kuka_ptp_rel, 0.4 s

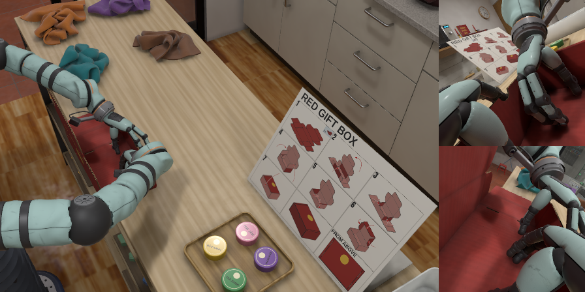R joints 85 46 -93 75 -52 57 113, 505 -68 867, -33 13 -94, 23 97 5, 48, tips 14 9 105, 18 70 105, 4 69 105. L joints 66 43 -68 89 88 -24 15, 549 -7 886, 0 -48 -88, -67 65 -36, 76, tips 12 4 103, 18 -79 107, 4 -90 105. Torso joints 234. Base. Camera 307 -921 1897, 34 59 -74, 87 -50 0

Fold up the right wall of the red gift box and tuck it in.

R: PTP_REL {A1 -0.04, A2 -0.02, A3 -0.02, A4 0.06, A5 -0.01, A6 -0.09, A7 0.05}
R: GRIP(31.0)
R: SET_thumb({thumb_x 2.4, thumb_y 4.6, thumb_z -0.4})
R: SET_index({index_x 0.0, index_y -4.7, index_z 0.0})
R: SET_middle({middle_x 1.3, middle_y -4.3, middle_z -1.0})
L: PTP_REL {A1 6.55, A2 6.51, A3 0.28, A4 6.11, A5 -1.37, A6 -9.65, A7 13.39}
L: GRIP(76.6)
L: SET_thumb({thumb_x 1.4, thumb_y 0.0, thumb_z 1.2})
L: SET_index({index_x -0.4, index_y -5.7, index_z -1.1})
L: SET_middle({middle_x -0.1, middle_y 6.2, middle_z -0.1})
